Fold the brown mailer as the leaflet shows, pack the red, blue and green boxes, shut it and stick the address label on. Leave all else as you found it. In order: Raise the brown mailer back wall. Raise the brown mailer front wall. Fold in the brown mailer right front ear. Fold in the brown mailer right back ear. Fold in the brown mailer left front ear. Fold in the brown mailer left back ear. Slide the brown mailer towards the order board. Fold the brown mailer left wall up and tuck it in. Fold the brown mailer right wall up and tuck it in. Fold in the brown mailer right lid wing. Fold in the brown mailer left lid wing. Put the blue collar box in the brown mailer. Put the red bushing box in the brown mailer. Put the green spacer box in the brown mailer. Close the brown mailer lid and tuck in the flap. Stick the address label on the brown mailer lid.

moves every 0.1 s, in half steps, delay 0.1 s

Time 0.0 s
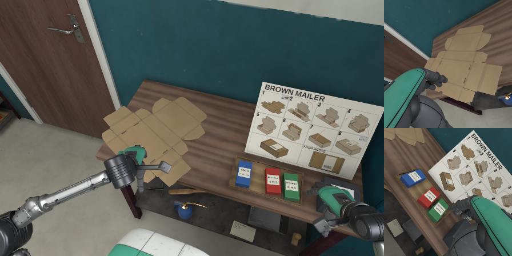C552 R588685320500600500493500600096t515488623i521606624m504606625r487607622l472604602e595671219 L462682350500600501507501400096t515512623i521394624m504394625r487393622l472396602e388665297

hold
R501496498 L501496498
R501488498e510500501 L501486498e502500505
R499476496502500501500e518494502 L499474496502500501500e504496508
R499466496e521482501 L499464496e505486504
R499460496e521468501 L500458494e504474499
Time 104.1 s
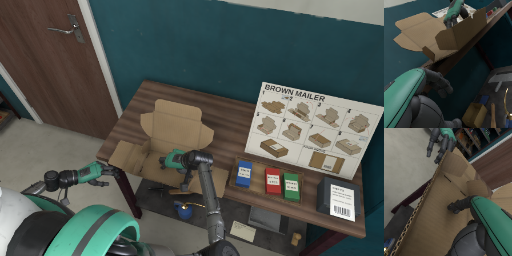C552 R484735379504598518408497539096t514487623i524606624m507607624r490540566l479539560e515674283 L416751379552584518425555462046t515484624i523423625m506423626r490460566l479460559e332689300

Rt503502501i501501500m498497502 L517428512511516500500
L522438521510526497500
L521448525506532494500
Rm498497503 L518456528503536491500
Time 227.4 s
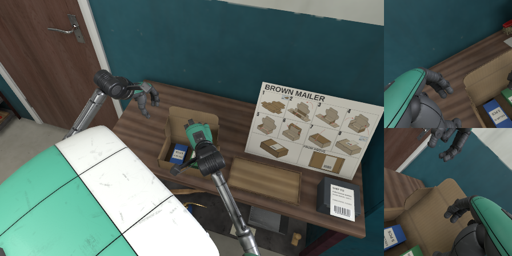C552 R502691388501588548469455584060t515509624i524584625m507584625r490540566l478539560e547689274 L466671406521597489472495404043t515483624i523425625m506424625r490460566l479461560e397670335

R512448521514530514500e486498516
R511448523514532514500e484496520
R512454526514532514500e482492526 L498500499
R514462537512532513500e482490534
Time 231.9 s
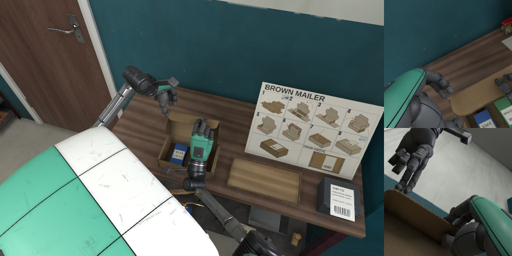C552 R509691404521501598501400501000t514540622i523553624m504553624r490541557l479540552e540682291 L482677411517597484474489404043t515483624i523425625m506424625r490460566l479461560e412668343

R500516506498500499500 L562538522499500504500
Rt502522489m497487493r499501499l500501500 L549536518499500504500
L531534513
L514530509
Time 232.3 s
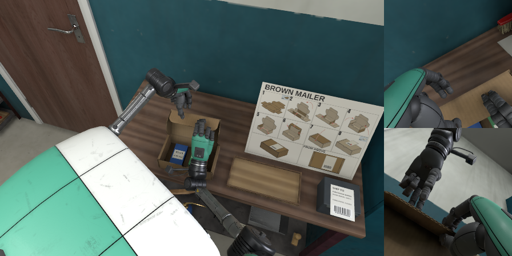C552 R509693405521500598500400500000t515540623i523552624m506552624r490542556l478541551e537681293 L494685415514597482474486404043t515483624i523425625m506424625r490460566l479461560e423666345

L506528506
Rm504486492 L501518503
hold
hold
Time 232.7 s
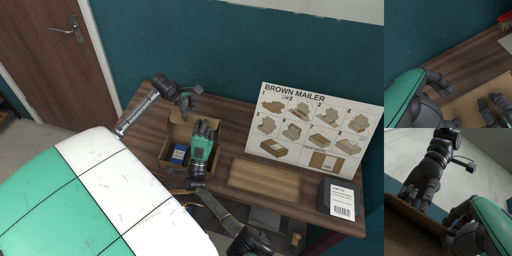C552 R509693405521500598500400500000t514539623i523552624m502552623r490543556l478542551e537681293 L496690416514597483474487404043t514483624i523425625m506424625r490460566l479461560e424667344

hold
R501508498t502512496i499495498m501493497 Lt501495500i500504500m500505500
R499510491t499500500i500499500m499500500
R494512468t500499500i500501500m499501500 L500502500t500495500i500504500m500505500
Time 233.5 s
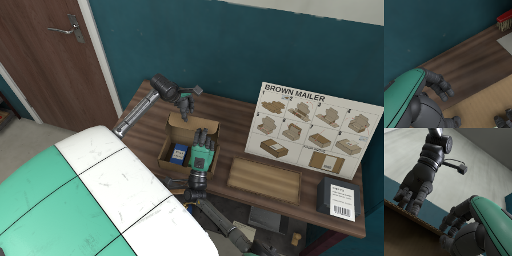C552 R510695394518503598504400502003t514536623i523555624m503555624r490543556l478542551e544685285 L496690415514597483474487404032t516479625i523431625m506432625r490460566l479461560e424668344

R596508434491474526500t501487501i500515501m501516501r500499503 L499504491t501480495i499508498m500509497r500500497l501500497
R588510457491472526500t501489502m502513502r500498507l501498506 L498504489501500498500t501481495i499508498
R567514484491472526500i500507501m503507501r500499504 L498506487t499505502i501497502m500495502r500500502l500500502
R533518527491476524500r500500504l500500503 L497508484504500501500t499510503i501494502m500493502r500500502l500500502
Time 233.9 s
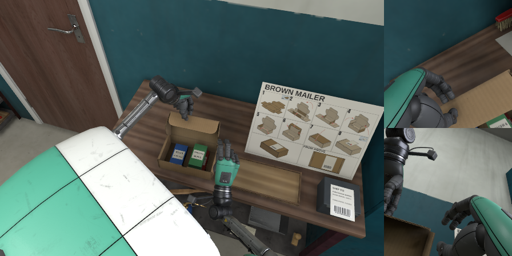C552 R526697382498511599521403511030t515524624i523569625m504570625r490541561l478540556e565683270 L495690412515597483474487404013t516466622i523437624m506437624r491460563l479461557e422669343

R505520557493480521500t500499500r500500502l500500502 L497510480508500503500t499512503
R487508555495488513500m501500500r500500502 L494514475511502506500t500507501i500498500m500498500l500500501
R487500531498494506500r500500502 L493516468514502507500m500501500
R490502503l501500501 L491520461518500509500t499500500m500501500
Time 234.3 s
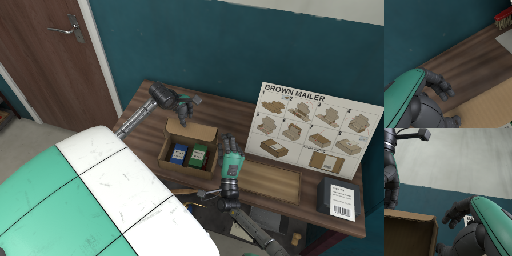C552 R527700391484514598531407518033t515523624i524571625m506571625r490541564l478539559e566680275 L494691408512599489474492404033t516480625i524431626m506431625r491460565l479461559e420671341

R493510485r500499501 L490524456523500508500t499498500
R492520476r500499501 L491530454529500508500t499497500
R492522476 L490534452536500507500t499496500
R493526478 L488538451539498503500t499495500
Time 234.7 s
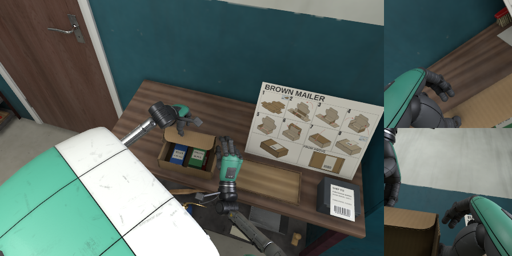C552 R526702388484513598531407518033t514523624i524571625m506571625r490540566l479539559e565681274 L492694400507600506474508404032t515479625i524431625m506432625r491460565l479461560e413676335

R499526478499502497500 L488542455539498497500t499495499
R520520467497510486500 L489544460541500493500t499495499
R545512452492516474500 L488546464541500491500t499495499
R559506442490522469500 L489546464539500491500e452514438
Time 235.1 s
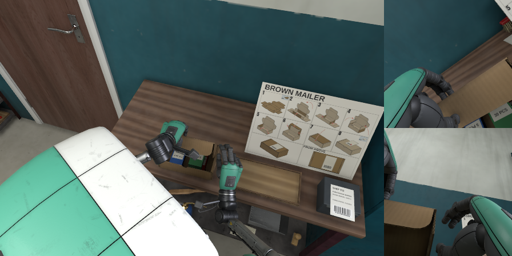C552 R528707381489516598526405519033t515523624i524571625m506571625r490540566l479539559e565682271 L490700392509594533475535409029t515475624i524431626m506431625r491460565l479461560e402682324

R561502441490522469500 L491548465538500490500t499497500i500501500e461512442
R563504438490522469500 L492546469535500491500e472510447
R570506436490522473500 L494544475531500492500
R578506430491522484500 L496538482528500493500
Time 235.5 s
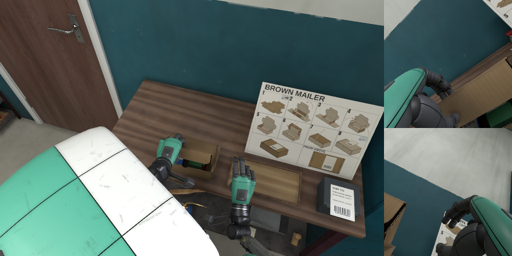C552 R541708369508524597508403524033t515523624i524571625m506571625r490540566l479539559e575678258 L488708386515582556479558421029t515475624i524431626m506430626r491460565l479461560e395684312

R583508428493520495500 L495534483524502494500i500502500m500502500
R586506427496520501500 L497522490514502497500i500502499m500502499
R586508427495520502500 Li500503499
R586506427495518502500 Lm500503499
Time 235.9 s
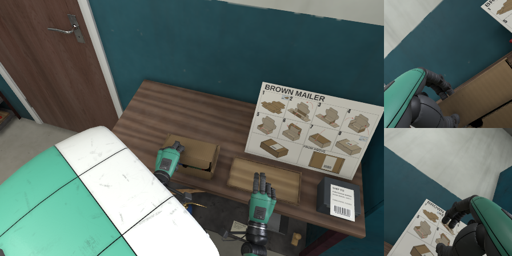C552 R558709353523529593508404528033t515523624i524571625m506571625r490540566l479539559e582671246 L488712384518573566481568430030t514475625i524430626m506430626r491460565l479461560e393685306

R588506427495518502500
R588508427496520501500 Lt500496499i499503499m500503499
R586508427496520501500e525452473 Li499504499
R586508427495520502500 Lm500503499
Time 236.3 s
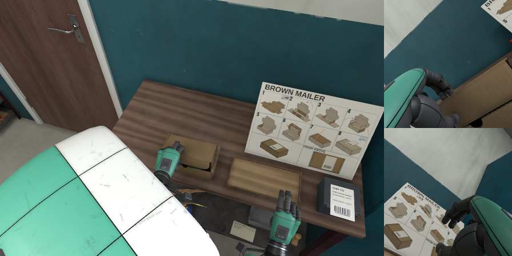C552 R576711338534532588513405530033t515523624i524571625m506571625r490540566l479539559e588662237 L488713384518573566481568429029t515476625i524431625m506431625r491460565l479461560e393685306

R588506427495520502500 Lm500503499
R588508427493520502500 Li500504500
R586508433493518502500 Lt501495499m500503499
R583510453496514501500 Li500502500m500502500
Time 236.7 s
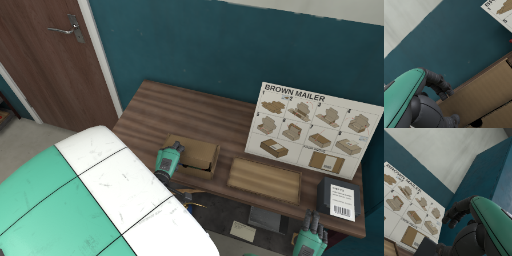C552 R594713322545537582518407532033t515523624i524571625m506571625r490540566l479539559e592652232 L488713384518573566481568429029t515476624i524431625m506431625r491460565l479461560e393685306

R579514475 Lt501491498i499503499m500503499r499499498l500500498
R577516494500504500500 Lt500492499i499502499r500500497l501500497
R572516500 Lt500494499r500500497
R571516504 Lr500500497l501500497
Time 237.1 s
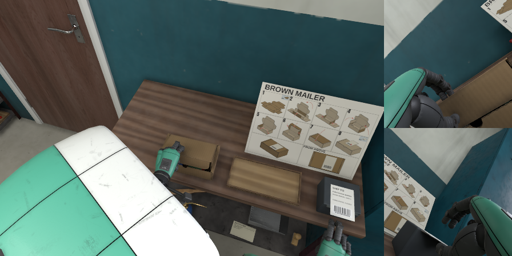C552 R610715317548538579520407532033t515523624i524571625m506571625r490540566l479539559e594648231 L488713384518573566480568430029t515475624i523431625m506431625r490460563l479461558e393685306

R566516505 Lr500500497
R544510503 Lt501493498l500500498
Lr500499498l500499498
Li500503499
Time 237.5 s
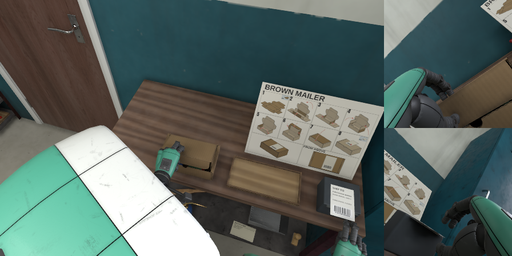C552 R621718318548538579520407532033t515523624i524571625m506571625r490540566l479539559e593650232 L488713384518573566480568429029t515475624i523431625m506431625r490460560l479461555e393685306

Lt500493499
hold
hold
R505500515t500504500i500495500m500495500 L502498501488498504500t500497500i500502500m500502500
R509500529 L502496501474498508500t500500499i500500501m500500501
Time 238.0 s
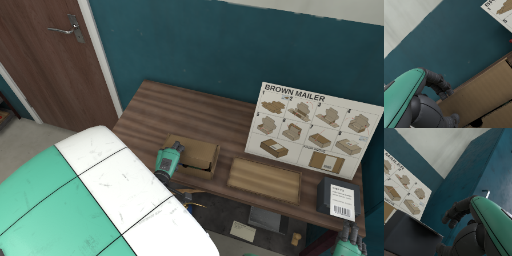C552 R621718318549538579520407532033t515523624i524571625m506571625r490540566l479539559e593650232 L488713384518573566480568430029t515475624i523431625m506431625r490459559l479460554e393685306

R511500536t500504500i500495500m500495500 L502494501465500509500t500501500i500499500m500499500
R511500536t500503500i500495500m500495500 L502494501463502508500
R512500536t500503500i500495500m500495500 L503496499462502510500
R509500533t500503500i500495500m500495500 L503500497464500511500
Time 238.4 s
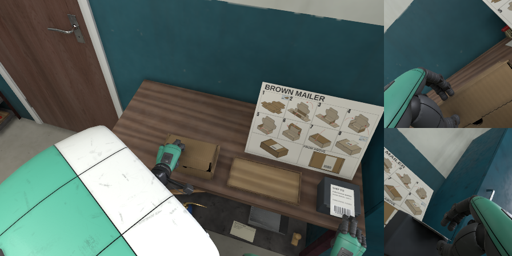C552 R623718324549538579520407532022t515527624i524565625m506565625r490540566l479539559e593653234 L487712383514586549478551417032t515477624i524429625m506429625r490459559l479460554e394685309

R508500520t500504500i500495500m500495500 L502504494464500511500
R502500507t500504500i500495500m500495500 L500510494463500508500e518496532
Rt500504500i500494500m500495500 L499512496465500509500m500503499
Rt500504500i500494500m500495500 L498514495465500509500
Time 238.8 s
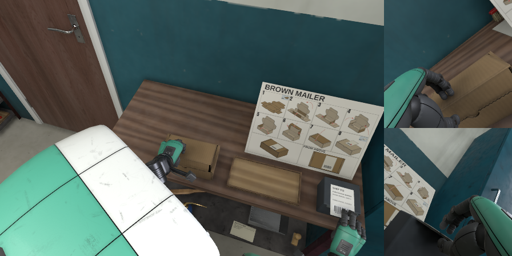C552 R625718328549538579520407532012t515531624i524558626m506558625r490540566l479539559e592655236 L488713382507596526475527407033t515477624i524429625m506427626r490459559l479460554e398684315

R500498500t500504500i500494500m500495500 L499514496468500507500i500501500m500504499
Rt500504501m500495500 L499516496472500507500
Rt500504500 L499518497476500506500m500504500
Rt500502500i499498500m500499500 L498516499481500506500
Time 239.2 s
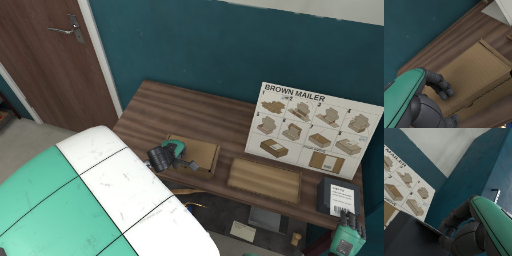C552 R625718328549538579520407532001t515536625i524552626m506552626r490540566l479539559e592655236 L487716380502600505474505404032t515477624i524430625m507430625r490459559l479460554e402684319

Rt501506498i499495498m500497498r500500499 L500500500489500502500m500499500
Rt501511496i498492497m499494496r500500497l500500497 L500486500
Rt501515494i498493497m499493496 L502482501m500497500r500500501l500500501
Rr500500497l501500497 Lt500501500i500499500r500501503l500501502
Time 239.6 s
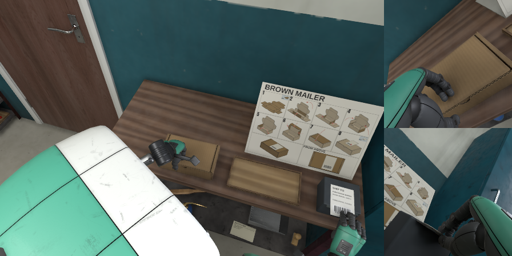C552 R625718328549537579520407532000t515536625i524549625m506550625r490540565l479539559e592655236 L487717379499600495474495404031t515477624i524430625m507431625r490459559l479460554e405684321

Rm500495498r500500497l501501498 Lr500502503l500502503
Rl501501498 Lr500502503
Rr500500497l500500498 Lr500500502l500500502
Rl500500498 Lr500500502l501500502
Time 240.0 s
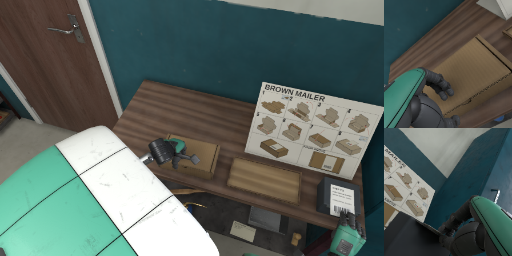C552 R625718328549537579520407532000t515537624i523549625m506549625r490540561l479540555e592655236 L487716379499600496474496404033t514478624i524429625m507429625r491461562l479462557e405684321

Rr500501497l500500498
Lr499500502l500500502
Ri499495498r500501498l500501498
Lr500499501l500499501
Lr500499501
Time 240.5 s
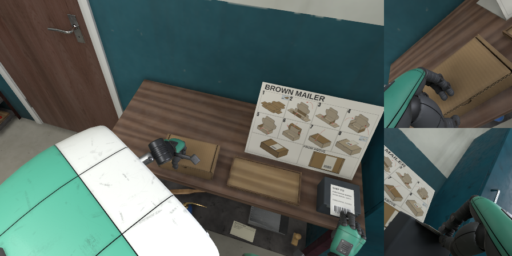C552 R625718328549537579520407532000t515537624i524549625m507549625r490541557l478541552e592655236 L487716379499600496474496404033t514477624i524429625m507429625r490461565l479462559e405684321

Rr500501499l500501499
R500494500 L499490504499504502500
R501480498 L499476508499512502500
R499460497499498502500i498496498r499502499 L496472516497522503500
R498438493500494500500 L493482521494532504500
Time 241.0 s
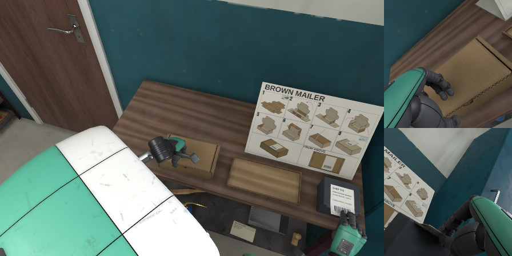C552 R625716329549538579520407532000t515538624i524548625m507549625r490542556l478542551e593653235 L487713380498600495470495405033t514477624i524429625m506429625r490460566l479461560e405683322

R489426496500492500500 L491490526494536504500
R472426507500492500500 L492494529494538504500
R446444521 L492496529496540505500
R417472536 L494494530496540505500
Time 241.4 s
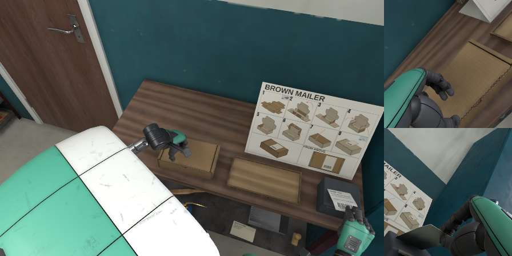C552 R622703328545538581519408533000t514538624i523548625m507550625r490543555l478542551e597641232 L486711385494600492449490415033t515477624i524429625m506429625r490460566l479461560e403679328

R399494545501498498500 L494496530494540504500
R393502549 L494496530494538504500
R393500549e486554521 L494496530494538504500
R391500548i500498499m499494496 L494494530496540505500
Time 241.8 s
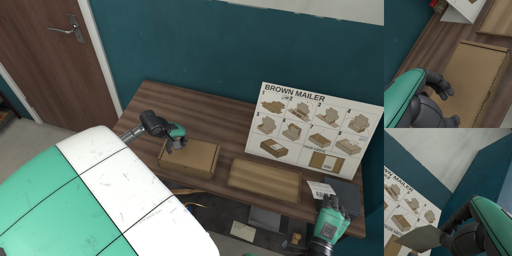C552 R603700337544538581518408533000t514538624i523548625m507550625r490543555l478542551e596645233 L484710391488599492428485433033t515477624i524429625m506429625r490460566l479461560e402674333

R392500546 L496494530496540505500
R392502546 L496496528494540504500
R393500549 L496496528494538504500
R394502547 L496496530495538507500
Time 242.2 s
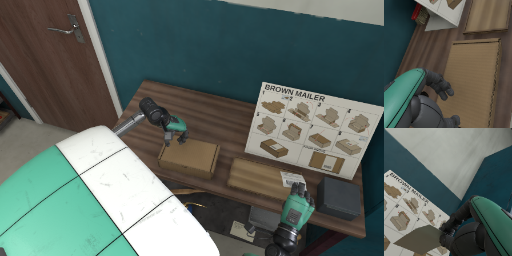C552 R582700347545538581518407533000t514538624i523548625m507550625r490543555l478542551e591658238 L483709397482598492413480456033t515477624i524429625m506429625r490460566l479461560e406670339

R394502547 L498496525496532505500
R394502547e449564548
R394502547e445560553
R392500546e438556554 L500498500
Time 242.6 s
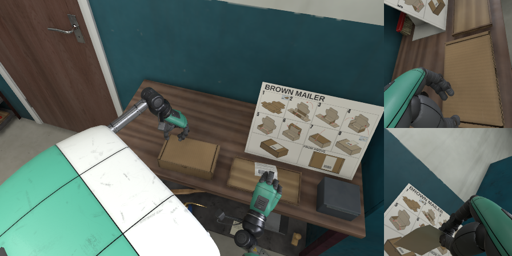C552 R560701357545538581518408533000t514538624i523548625m507550625r490543555l478542551e582672246 L482709402477597494406476475033t515477624i524429625m506429625r490460566l479461560e410666344

R392502546e430554553
R392500546e427548555
R394502547e423542555
R394500547e420534558
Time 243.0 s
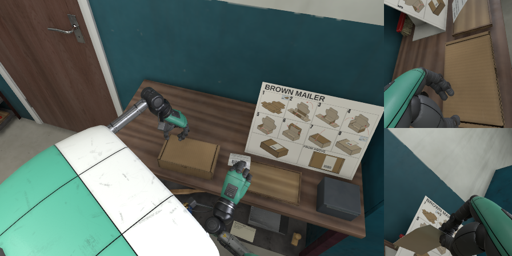C552 R538701367544538581518407533000t514538624i523548625m507550625r490543555l478542551e568683258 L482708402477597494406476475033t515477624i524429625m506429625r490460566l479461560e410666343

R394500547
R392500546
R392502546
R394500547
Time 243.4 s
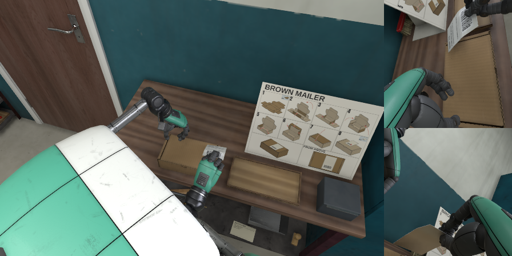C552 R517701377544538581518408533000t514538624i523548625m507550625r490543555l478542551e551689270 L482708402477597494406476475033t515477624i524429625m506429625r490460566l479461560e410666343

R417500536
R457498519i500499500
hold
R503500499
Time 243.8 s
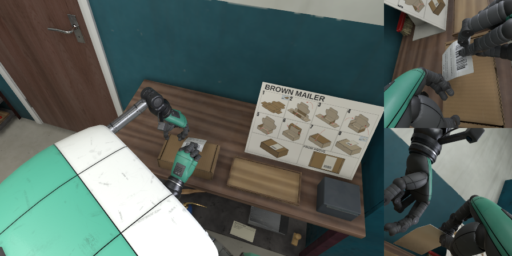C552 R500701384545538581518408533000t514538624i523548625m507550625r490543555l478542551e535689278 L482709402477597494406476475033t515477624i524429625m506429625r490460566l479461560e410666343

hold
R502512501500498500500i498496498 L504498499
R508532503500494500500 L511496500
R509546499500492500500 L529494497
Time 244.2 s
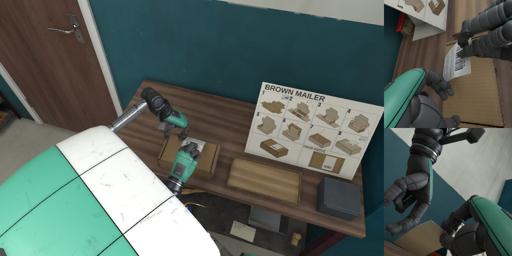C552 R500702384544538581518408534000t515539623i524549625m507550624r490543555l478542551e536689278 L483708402477597494406476475033t515477624i524429625m506429625r490460566l479461560e411666344

R507546492 L547494493
R500542487 L564496489
R498536489 L572502483
R498526493 L560510486
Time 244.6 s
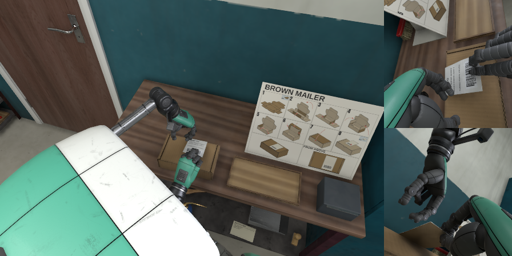C552 R501711383541538583517408534000t515539623i523549625m507550624r490543555l478542551e536690277 L491708400477597494406476475033t515477624i524429625m506429625r490460566l479461560e417666345

L536522489
L512530496
L503534497
L499534497
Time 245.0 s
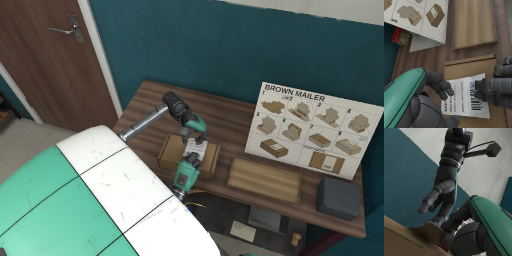C552 R501714382541538583517408534000t515539623i523549625m507550624r490543555l478542551e535690277 L500711398477597494406476475033t515477624i524429625m506429625r490460566l479461560e423667345

L499532497
L498524499
L498516499
Ri500498499 Li500497501
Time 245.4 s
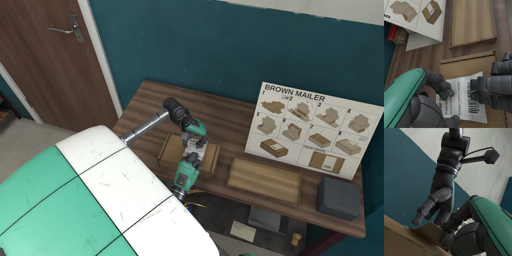C552 R501715382541538583517408534000t515538624i523548625m507550624r490543555l478542551e535690277 L500717398478597494406477475032t515477624i524431624m506429625r490460566l479461560e423668343

Li500496501
Li500495502
Rt501507498i500499500m499497499 Li501494502
Rt500501500i499500500m500499500 Li501493502
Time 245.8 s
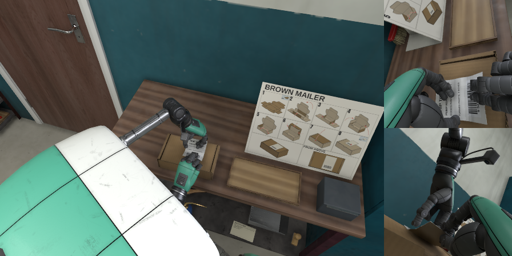C552 R501715382541538583517408534000t515538624i523548625m506550624r490543555l478542551e535690277 L500717398478597494406478475032t515478624i523432624m506429625r490460566l479461560e423668343

Rt500499500i500501501m500501500 Li501492502
R499498497t500499499i500502500m500502499
Rt500500499i500503501m500503500 Li500491502
Rt499500499i500504501m500504500
